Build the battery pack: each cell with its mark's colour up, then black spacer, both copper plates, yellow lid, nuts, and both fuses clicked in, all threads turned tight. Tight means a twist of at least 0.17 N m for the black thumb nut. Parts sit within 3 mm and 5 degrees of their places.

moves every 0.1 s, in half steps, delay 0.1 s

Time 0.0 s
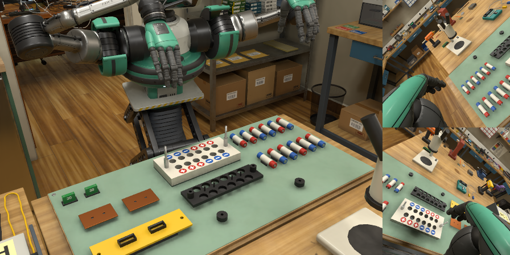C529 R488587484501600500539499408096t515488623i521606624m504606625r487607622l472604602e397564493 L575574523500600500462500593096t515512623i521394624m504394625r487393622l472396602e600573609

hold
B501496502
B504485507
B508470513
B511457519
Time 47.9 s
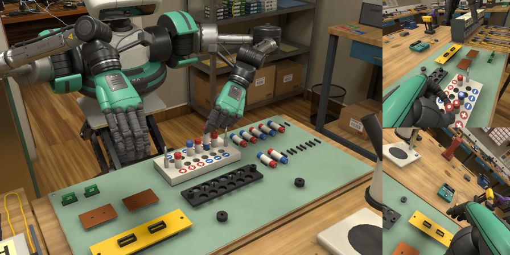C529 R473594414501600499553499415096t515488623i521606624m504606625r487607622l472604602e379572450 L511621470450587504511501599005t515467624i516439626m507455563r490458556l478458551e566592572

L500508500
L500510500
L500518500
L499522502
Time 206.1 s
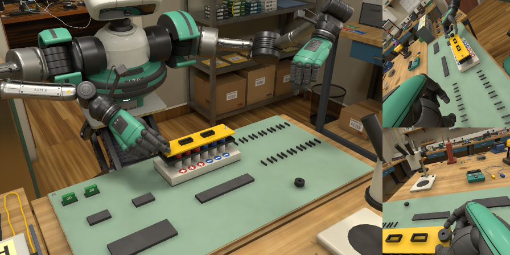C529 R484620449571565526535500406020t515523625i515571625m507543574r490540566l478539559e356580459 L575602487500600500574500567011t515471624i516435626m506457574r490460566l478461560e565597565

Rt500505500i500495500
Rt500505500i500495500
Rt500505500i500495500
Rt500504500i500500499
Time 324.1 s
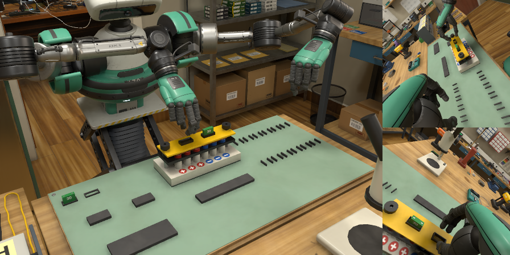C529 R494614457505600495553493415022t515528625i524565625m506565625r490540566l479539559e394566449 L576602487500600500574500567019t515477624i515430625m506457575r490460566l479461560e566588571

R400502450e384526509
R399500452500500500500e382526522
R399498452498500499500e384532531
R400498450e391540539
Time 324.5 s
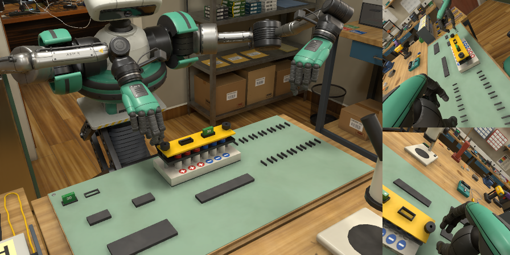C529 R473614446505600494553492415022t515528625i524565625m506565625r490540566l479539560e369572453 L576602487500600500574500567019t515477624i515430625m506457575r490460566l479461560e566588571

R400502450e395542548
R399506452
R402514454
R406528455
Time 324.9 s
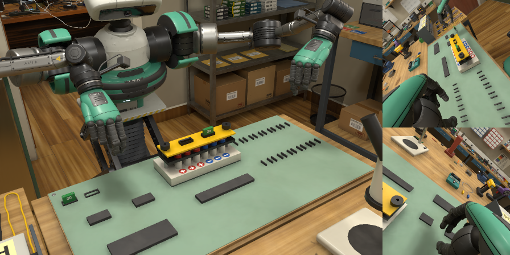C529 R451615435506600493553491416022t515528625i524565625m506565625r490540566l479539560e348582465 L576602487500600500574500567019t515477624i515430625m506457575r490460566l479461560e566588571

R414542457
R424556460
R434570467497502501500
R445572472
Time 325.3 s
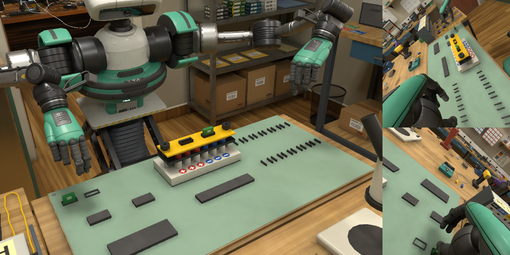C529 R434624426506600493553491415022t515528625i524565625m506565625r490540566l479539560e336591478 L576602487500600500574500567019t515477624i515430625m506457575r490460566l479461560e566588571

R467546486
R487516494500500500500
hold
hold
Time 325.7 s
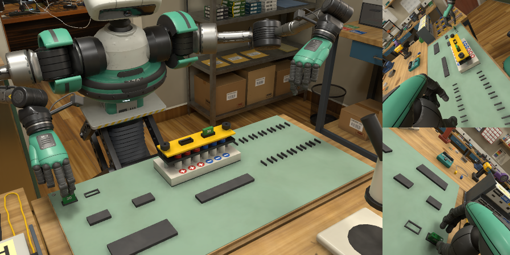C529 R428633423505600492552491415022t515528625i524565625m506565625r490540566l479539560e334592482 L576602487500600500574500567019t515477624i515430625m506457575r490460566l479461560e566588571

hold
hold
hold
R500498500
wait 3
R502512501
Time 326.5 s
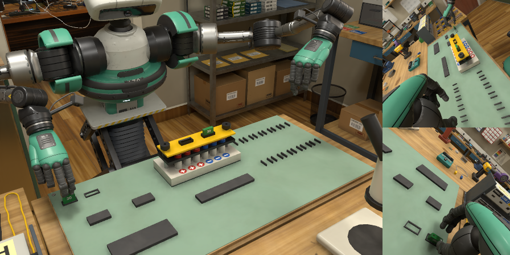C529 R428632423505600492552491415022t515528625i524565625m506565625r490540566l479539560e334592482 L576602487500600500574500567019t515477624i515430625m506457575r490460566l479461560e566588571

R501526503500498500500
R499526502
R499520502
hold
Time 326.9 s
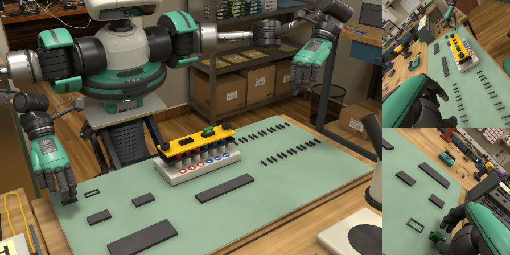C529 R428637424505600492553491416022t515528625i524565625m506565625r490540566l479539560e334593482 L576602487500600500574500567019t515477624i515430625m506457575r490460566l479461560e566588571

R500502500
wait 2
R500500500t500506500i500495500m500495500
hold
Rt500506500i500495500m500495500
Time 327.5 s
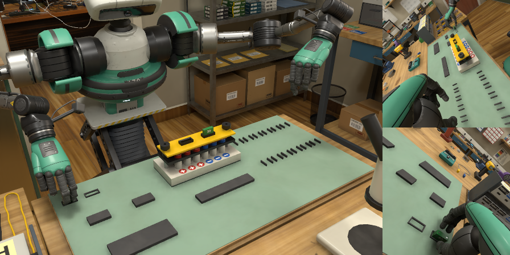C529 R428638424505600492553491416017t515531625i524563625m506563625r490540566l479539560e334592482 L576602487500600500574500567019t515477624i515430625m506457575r490460566l479461560e566588571

Rt500506500i500495500m500495500
Rt500506500i500495500m500495500
Rt500506500i500495500m500495500
Rt500504498i499498499m500499499
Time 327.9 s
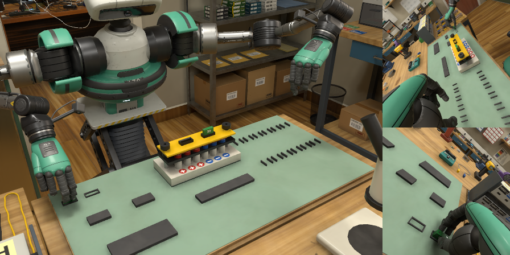C529 R428638424505600492553491416006t515536625i524558626m506558626r490540566l479539560e334592482 L576602487500600500574500567019t515477624i515430625m506457575r490460566l479461560e566588571

Rt501509497i499497499m500497498r500500498l500500499
Rt502514495i498495498m500495497r500500497l501500497
Rt502514495i499494498m499494497
R504486502t502514495i499492497m499493497r500500497l501501497
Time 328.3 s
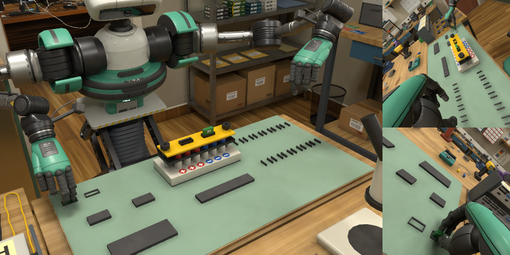C529 R428638424505600492553491416005t515538625i523557626m507558625r490540564l479539558e334592482 L576602487500600500574500567019t515477624i515430625m506457575r490460566l479461560e566588571

R509460504r500500497l501501497
R523434512
R541418521t501514495r500500497l500500498
R555412528
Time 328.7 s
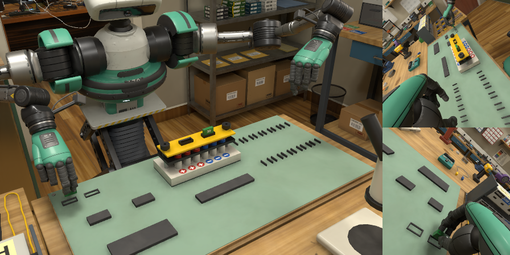C529 R432628425506600492553490416004t515538625i524557625m506557625r490540561l479540555e337590478 L575602487500600500574500567019t515477624i515430625m506457575r490460566l479461560e566588571

R564412529r500501497l500500498
R571422533e555452440 Le501500498
R580436537e565442441
R589452542r500501498l500501499
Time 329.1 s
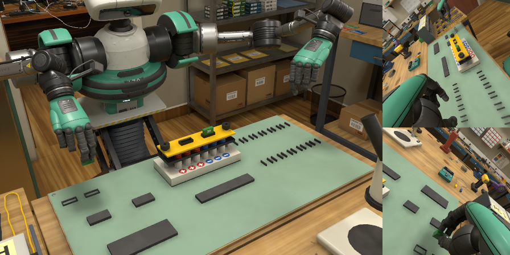C529 R446611432505600492553491416004t515538624i524557625m506557625r490541558l479540552e348581465 L576602487500600500574500567019t515477624i515430625m506457575r490460566l479461560e566588571

R596472546
R599488547
R599496547r499501499l500501499e601454459
R601500548e606454468
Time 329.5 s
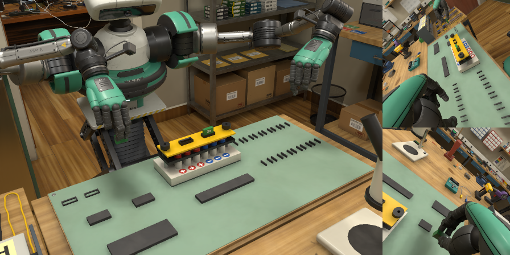C529 R466606442505600493553491416004t515538624i524557625m506557625r490542556l478541552e368570454 L576602487500600500574500567019t515477624i515430625m506457575r490460566l479461560e566588571

R601500548e610458477
R598506546e606468484
R593518546e606480490
R579530539e590494494
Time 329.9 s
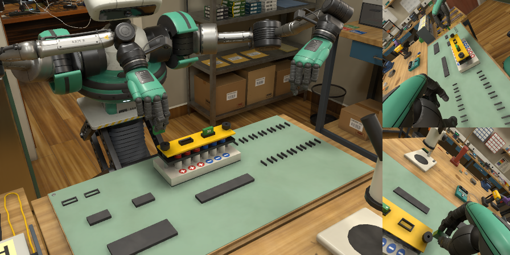C529 R487607452505600493553491416004t515538624i524557625m506557625r490542556l478542551e391563451 L576602487500600500574500567019t515477624i515430625m506457575r490460566l479461560e566588571

R557542529e567506495
R532538516e539508497
R513520506
hold
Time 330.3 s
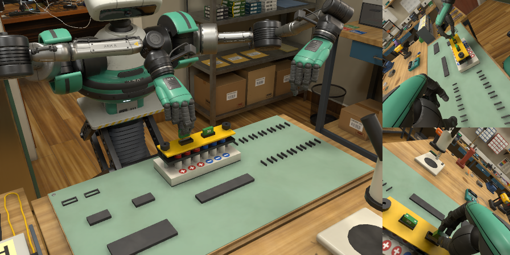C529 R498614457505600493553491416004t515538624i524557625m506557625r490542556l478542551e402564450 L576602487500600500574500567019t515477624i515430625m506457575r490460566l479461560e566588571

hold
hold
R500500500500504500500
R500504500500506500500
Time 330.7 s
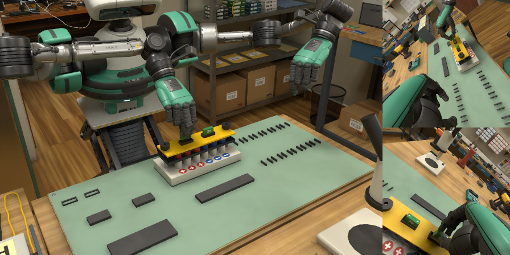C529 R498615457505600493553491416004t515538624i524557625m506557625r490542556l478542551e402564450 L576602487500600500574500567019t515477624i515430625m506457575r490460566l479461560e566588571

R499506502
R499506502500502500500
R499504502
R500504500
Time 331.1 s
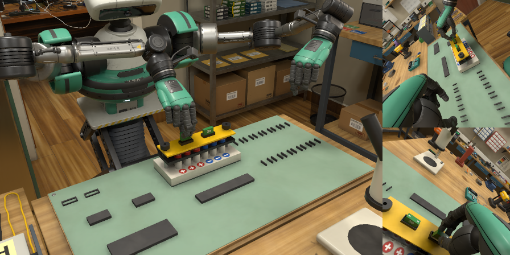C529 R498616457505600493550491414004t515538624i524557625m506557625r490542556l478542551e403564450 L576602487500600500574500567019t515477624i515430625m506457575r490460566l479461560e566588571

hold
hold
hold
hold
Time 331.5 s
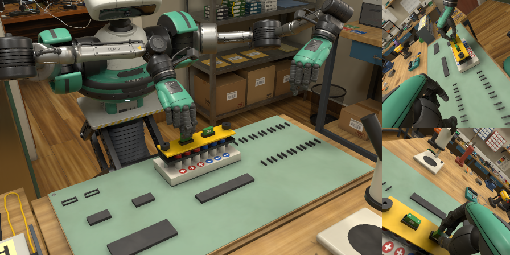C529 R498616457505600493550491414004t515538624i524557625m506557625r490542556l478542551e403564450 L576602487500600500574500567019t515477624i515430625m506457575r490460566l479461560e566588571

hold
R499502502
hold
hold
hold
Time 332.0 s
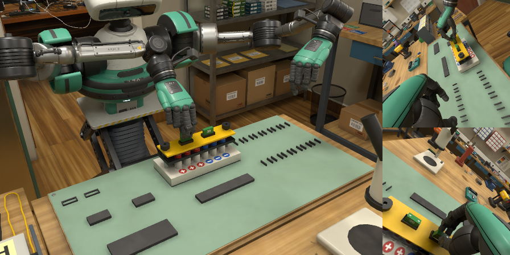C529 R498616457505600493550491414004t515538624i524557625m506557625r490542556l478542551e403564450 L576602487500600500574500567019t515477624i515430625m506457575r490460566l479461560e566588571

R500506500502500501500t504523490i497488495m500488494r500500501l501500501
R500510500504502502500t506535482i496481492m499482491
R500514500t506539478i495479490m498480489
R500518500t506539478r500501499
R500522500501498503500t506540477l500500499
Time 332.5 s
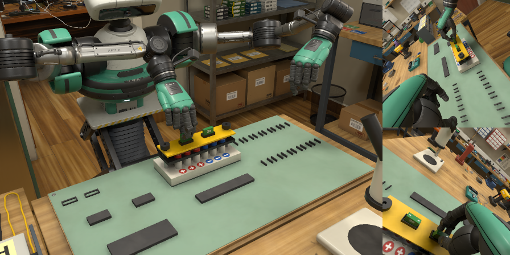C529 R497617457505600494549492413002t515538624i527555625m508557625r490542557l479542552e403565450 L575602487500600500574500567019t515477624i515430625m506457575r490460566l479461560e566588571

R502528501
R502534501i493482491
R500538500
R500532500
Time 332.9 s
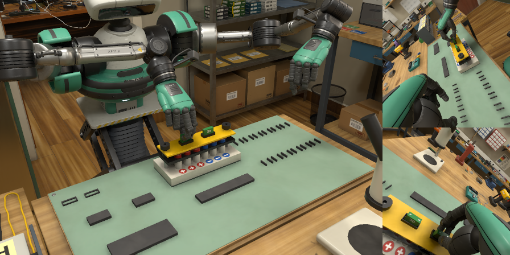C529 R498619457505600493550492414002t514539624i524556625m508557625r490543556l478542551e403566450 L575602488500600500574500567019t515477624i515430625m506457575r490460566l479461560e566588571

R498526499
R498518499
R498506499
R498498499
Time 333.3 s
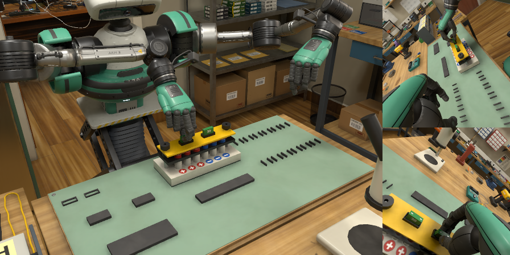C529 R498618457504600494550492414002t514540624i521556625m508557625r490543556l478542551e403566450 L575602488500600500574500567019t515477624i515430625m506457575r490460566l479461560e566588571

R500494500
R498494499
R498494499e498490504
hold
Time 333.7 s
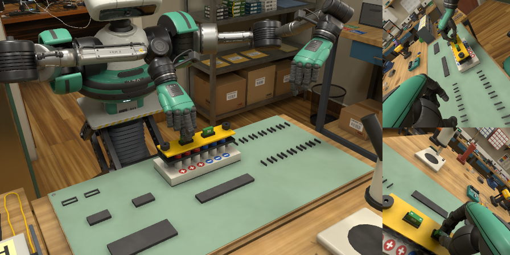C529 R498618457503600494550493414003t514539624i521556625m508557625r490543556l478542551e403565450 L576602487500600500574500567019t515477624i515430625m506457575r490460566l479461560e566588571

hold
Rt504531485i499484493m497485492
Rt501511496i500495498m499495498
Rt500499500i499501500m501500500
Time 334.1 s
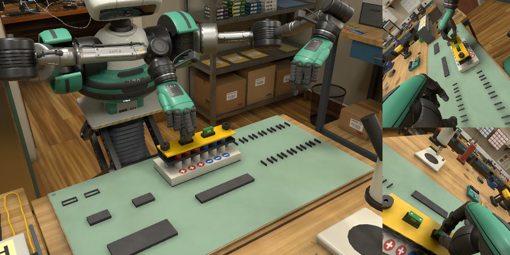C529 R498618457503600494550493414003t514539624i523556625m507557625r490543556l478542551e403565450 L576602487500600500574500567019t515477624i515430625m506457575r490460566l479461560e566588571

Rt500499500i499501500m501501500
Rt500499500i499502500m501502500
Rt500499500i499502500
Rt500494499i499506499m500505499r500499501l500499501
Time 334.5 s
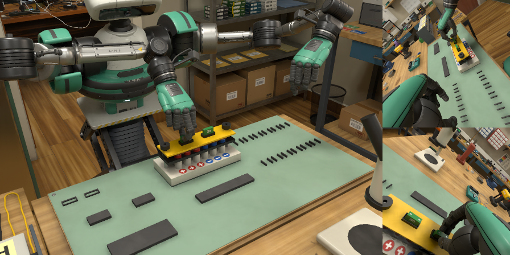C529 R497617457504600494550493414008t514536625i522559625m508560626r490543556l478542551e403564450 L576602487500600500574500567019t515477624i515430625m506457575r490460566l479461560e566588571

Rt500488499i501511500m500510499r500499502
Rt501484500i502516500m500514500r500498506l501498505
Rt501486500i502514500m500512500r500499504l501499504
Ri501507500m499507500
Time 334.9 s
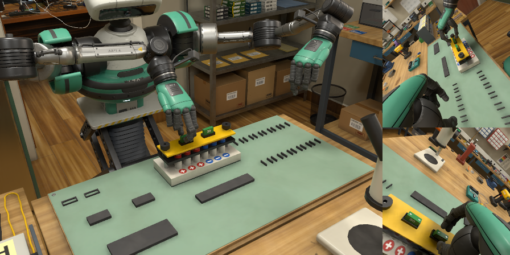C529 R497617457503600494550493414034t515523624i523572625m508572625r490541560l478540554e403564450 L576602487500600500574500567019t515477624i515430625m506457575r490460566l479461560e566588571

Rt500496500m498503500r500498503l500500502
Rr500498503
Rr500499503l500500502
R498492499r500500502
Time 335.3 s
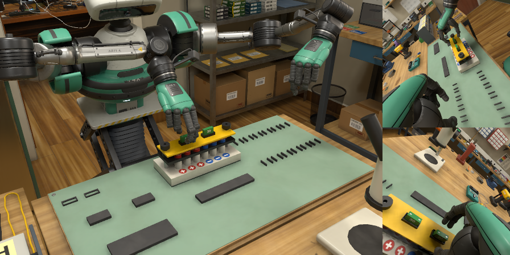C529 R497618457503600494550493414045t515517624i523576625m507576625r490539563l478539557e403564450 L576602487500600500574500567019t515477624i515430625m506457575r490460566l479461560e566588571

R488460496l500500502
R475424492502502501500r500501501
R459408488r500501501l501500501
R447412485502502501500l501500501e443476512
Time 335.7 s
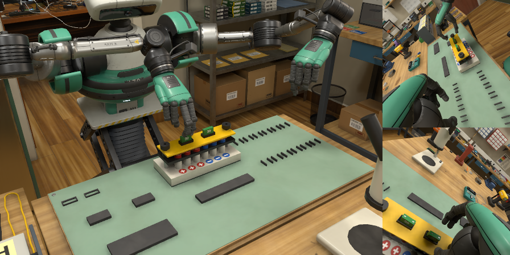C529 R494607456503600495550494413045t515517624i523576625m506576625r490540565l478539559e397561451 L576602487500600500574500567019t515477624i515430625m506457575r490460566l479461560e566588571

R434428480502502501500e431484513
R421444474504502502500e425498512
R410466471505502503500e414514511
R404484468504504502500
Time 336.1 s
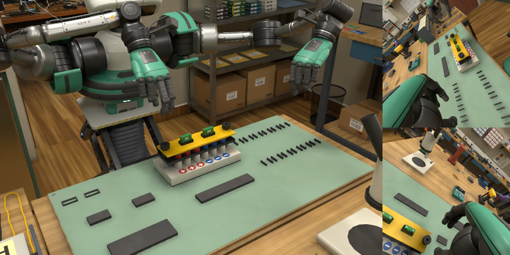C529 R479593451503600496549495413045t515517624i523576625m506576625r490540566l479539559e381560454 L576602487500600500574500567019t515477624i515430625m506457575r490460566l479461560e566588571

R402498469503504504500
R402506469503504504500
R407518471504502502500
R417526474504502502500
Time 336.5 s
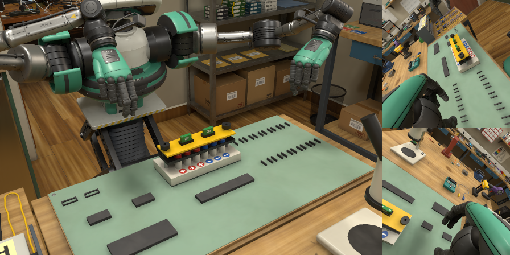C529 R459593445502600498546498411045t515517624i523576625m506576625r490540566l479539559e361569458 L576602487500600500574500567019t515477624i515430625m506457575r490460566l479461560e566588571

R450518484
R483506494
hold
hold
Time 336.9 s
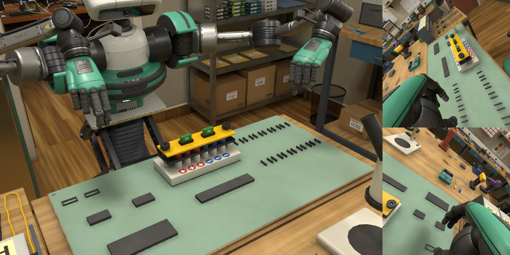C529 R450596442501600500546499411045t515517624i523576625m506576625r490540566l479539559e356573461 L575602487500600500574500567019t515477624i515430625m506457575r490460566l479461560e566588571

hold
hold
hold
hold
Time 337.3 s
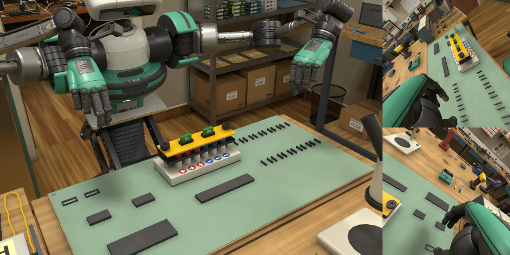C529 R450596442501600500546499411045t515517624i523576625m506576625r490540566l479539559e356573461 L576602487500600500574500567019t515477624i515430625m506457575r490460566l479461560e566588571

hold
hold
hold
hold
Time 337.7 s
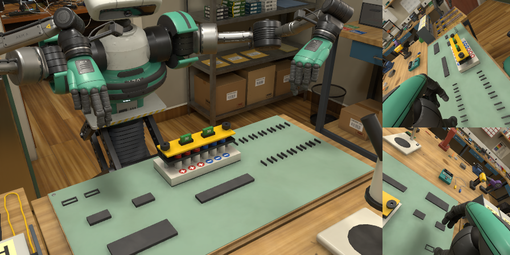C529 R450596442501600500546499411045t515517624i523576625m506576625r490540566l479539559e356573461 L576602487500600500574500567019t515477624i515430625m506457575r490460566l479461560e566588571

hold
hold
hold
hold
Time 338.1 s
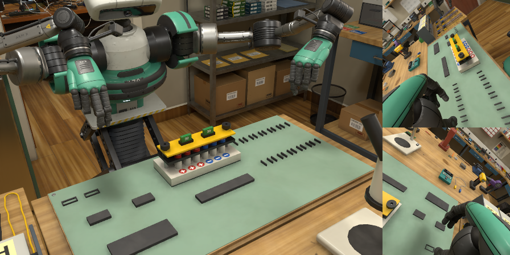C529 R450596442501600500546499411045t515517624i523576625m506576625r490540566l479539559e356573461 L576602487500600500574500567019t515477624i515430625m506457575r490460566l479461560e566588571

done
